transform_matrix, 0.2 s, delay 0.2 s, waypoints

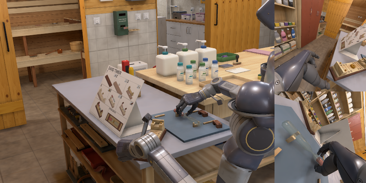R 572 -518 840, 51 3 -86, 52 78 34, 33, tips 15 21 124, 24 70 125, 6 70 125, -10 40 66, -21 39 59. L 549 34 895, 16 -75 -64, -98 -20 0, 64, tips 15 7 124, 15 -100 125, 6 -43 74, -10 -40 66, -22 -39 59. Base. Camera -52 979 1494, 49 -82 -31, -86 -50 -5
right matrix: -0.685 0.520 0.510 0.572 0.620 0.784 0.035 -0.518 -0.381 0.340 -0.860 0.840; gripper: 0.033; thumb: 0.015 0.021 0.124; index: 0.024 0.070 0.125; middle: 0.006 0.070 0.125; ring: -0.010 0.040 0.066; little: -0.021 0.039 0.059
left matrix: 0.129 -0.979 0.155 0.549 -0.631 -0.202 -0.749 0.034 0.765 -0.001 -0.644 0.895; gripper: 0.064; thumb: 0.015 0.007 0.124; index: 0.015 -0.100 0.125; middle: 0.006 -0.043 0.074; ring: -0.010 -0.040 0.066; little: -0.022 -0.039 0.059
base: 0.000 0.000 0.000

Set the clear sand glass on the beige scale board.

right matrix: -0.685 0.520 0.510 0.573 0.620 0.784 0.034 -0.518 -0.382 0.340 -0.859 0.838; gripper: 0.021; thumb: 0.015 0.027 0.124; index: 0.024 0.062 0.125; middle: 0.006 0.062 0.125; ring: -0.010 0.041 0.065; little: -0.022 0.040 0.058
left matrix: 0.134 -0.979 0.153 0.549 -0.630 -0.203 -0.749 0.034 0.765 0.005 -0.644 0.895; gripper: 0.065; thumb: 0.015 0.008 0.124; middle: 0.006 -0.044 0.073; ring: -0.010 -0.040 0.065; little: -0.021 -0.039 0.059
